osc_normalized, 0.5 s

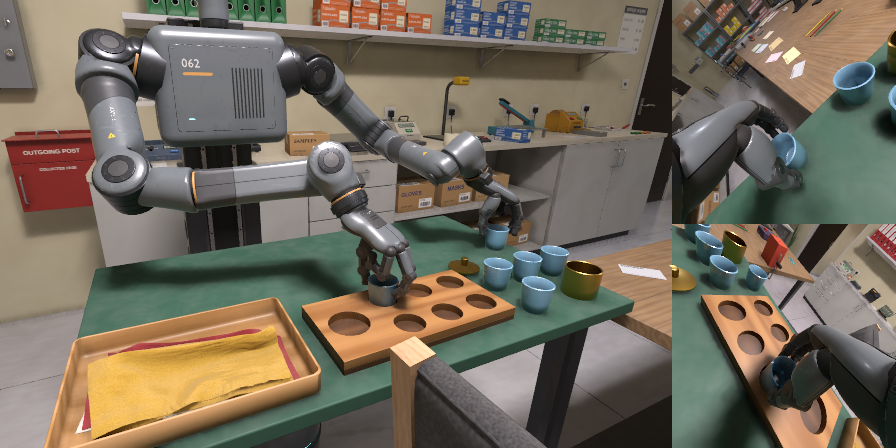R 531 172 57, 0 0 -100, 87 50 0, 47, tips 16 15 124, 26 79 125, 6 79 125, -13 42 57. L 398 577 48, 0 1 -100, -19 -98 -1, 64, tips 17 -8 123, 27 -88 125, 6 -88 125, -13 -40 67. Base. Camera 1052 -159 381, -86 39 -34, 42 91 1

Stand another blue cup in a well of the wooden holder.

[0.000, 0.000, 0.000, 0.000, 0.000, 0.000, -0.15, -0.002, -0.028, 0.000, 0.001, 0.027, 0.000, 0.000, 0.020, 0.000, 0.000, -0.011, 0.023, 0.000, 0.000, 0.000, 0.000, 0.000, 0.000, -0.22, 0.000, -0.006, 0.000, -0.001, 0.015, 0.000, 0.000, 0.015, 0.000, 0.000, 0.000, 0.000, 0.000, 0.000, 0.000]
